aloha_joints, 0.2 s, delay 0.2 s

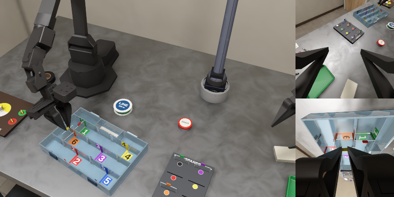R joints 0 -9 136 32 47 -95, 346 -389 71, 17 39 -91, -96 27 -7, 11. L joints 50 -25 139 14 17 164, 281 190 174, 44 -63 -64, -81 -58 0, 66. Camera 796 23 728, -67 -23 -70, -31 95 -1
[0.864, -0.439, 2.422, 0.238, 0.293, 2.861, 1.00, 0.008, -0.165, 2.374, 0.555, 0.822, -1.667, 0.17]

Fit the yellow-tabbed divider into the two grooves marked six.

[0.864, -0.439, 2.422, 0.238, 0.293, 2.861, 1.00, -0.015, -0.116, 2.358, 0.586, 0.845, -1.697, 0.10]
